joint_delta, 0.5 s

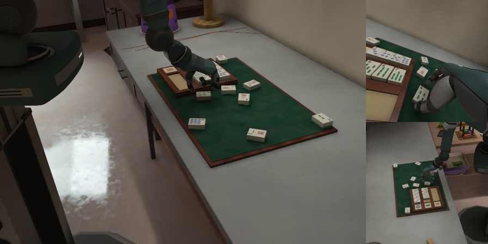R joints -24 41 131 -33 26, 477 215 921, -1 28 -96, 100 6 1, 34, tips 15 13 125, 15 80 125, 6 43 74. Torso joints 747. Base. Camera 489 -762 1412, -7 84 -53, 100 5 -6

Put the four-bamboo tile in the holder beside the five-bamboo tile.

R501536486478500495t500505500i500495500m500501499 B500500500
